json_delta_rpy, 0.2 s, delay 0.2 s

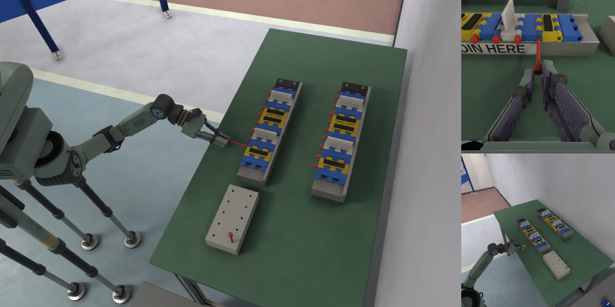R 731 179 41, 85 -31 -43, -34 -94 1, 10. Base. Camera 874 -586 1035, -9 58 -81, 100 3 -9

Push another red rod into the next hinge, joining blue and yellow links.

{"arm": {"position": {"x": 22.2, "y": -8.0, "z": 0.3}, "grip": 0.06}}
